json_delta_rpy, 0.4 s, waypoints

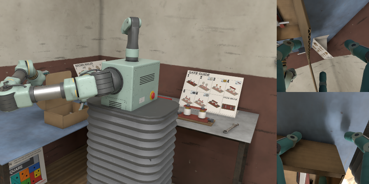R 417 -127 24, 4 -5 -100, -93 35 -6, 99, tips 0 -57 147, 50 29 147, -50 29 147. L 566 76 221, 36 -74 -56, 85 51 -13, 100, tips 0 58 146, 50 -29 147, -50 -29 146. Base. Camera -613 1065 590, 47 -85 -25, -87 -50 6

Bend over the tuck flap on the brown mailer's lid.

{"right": {"position": {"x": -0.9, "y": 0.7, "z": -8.9}, "rotation": {"roll": -0.3, "pitch": -0.1, "yaw": 0.0}, "thumb": {"thumb_x": 0.0, "thumb_y": -0.2, "thumb_z": 0.0}, "index": {"index_x": 0.9, "index_y": 0.0, "index_z": -0.1}, "middle": {"middle_x": 0.0, "middle_y": -0.1, "middle_z": -0.2}}, "left": {"position": {"x": -9.1, "y": -7.8, "z": 10.1}, "rotation": {"roll": -5.5, "pitch": -15.4, "yaw": -27.2}, "index": {"index_x": 0.5, "index_y": 0.2, "index_z": -0.1}, "middle": {"middle_x": -0.2, "middle_y": -0.2, "middle_z": 0.0}}, "base": {"forward": 0.0, "left": 0.1, "turn_left": 0.0}}
